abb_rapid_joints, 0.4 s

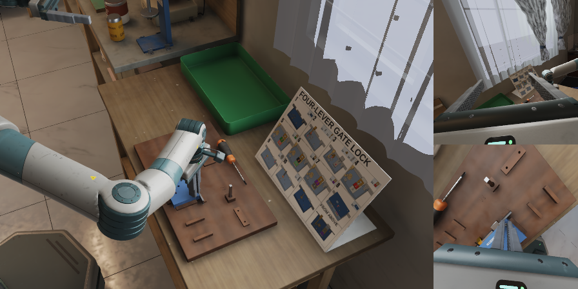R joints 54 75 -70 101 78 -77 -76, 505 -530 57, 0 1 -100, -98 -21 0, 8. L joints 91 33 -79 135 21 -47 -111, 556 -101 512, 56 -83 -7, -83 -55 -12, 128. Torso joints 776. Base. Camera -51 -1135 1125, 51 47 -72, 67 -74 0
T_ROB_R: MoveAbsJ [54.2,74.7,-69.7,101.0,78.3,-77.1,-76.5], vmax, fine, tool0;
T_ROB_R: g_MoveTo 8.0;
T_ROB_L: MoveAbsJ [91.4,33.1,-79.4,134.5,21.3,-47.4,-110.7], vmax, fine, tool0;
T_ROB_L: g_MoveTo 128.0;
Set_torso [775.5];
Set_base [0.0,0.0,0.0];

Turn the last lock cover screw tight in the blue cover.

T_ROB_R: MoveAbsJ [53.9,74.7,-69.4,101.0,78.2,-77.1,-15.9], vmax, fine, tool0;
T_ROB_R: g_MoveTo 0.0;
Set_base [-0.1,0.0,0.0];
